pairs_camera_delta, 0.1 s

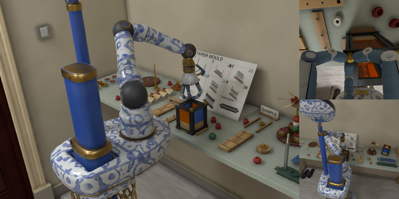R 206 -3 1781, 9 90 42, 11 41 -90, 12, tips 0 -13 132, 14 8 132, -11 6 132. Base. Camera 891, -8 -90 -42

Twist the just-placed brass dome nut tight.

position x=+3 y=+0 z=+0 rotation rx=+1.9 ry=+21.3 rz=+9.8 grip=-12 thumb thumb_x=+0 thumb_y=+14 thumb_z=-11 index index_x=-17 index_y=-10 index_z=-14 middle middle_x=+16 middle_y=-6 middle_z=-12 | base forward=+0 left=+0 turn_left=+0.0
